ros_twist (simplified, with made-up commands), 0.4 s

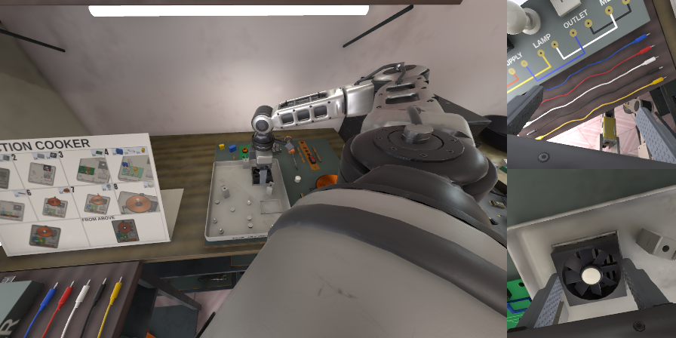R 328 -417 845, 0 0 -100, -68 74 1, 69. L 403 295 1081, 0 0 -100, 0 -100 0, 110. Base. Head -52 45. Camera 90 -64 1287, 44 -56 -71, -79 -62 0

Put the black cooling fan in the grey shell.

right_twist: {linear: {x: 0.000, y: 0.000, z: -0.006}, angular: {x: -0.01, y: 0.00, z: 0.00}}
right_gripper: {position: 0.067}
left_twist: {linear: {x: 0.000, y: 0.000, z: 0.000}, angular: {x: 0.00, y: 0.00, z: 0.00}}
left_gripper: {position: 0.110}
cmd_vel: {linear: {x: 0.000, y: 0.000}, angular: {z: 0.000}}
head: {pan: 0.00, tilt: 0.00}
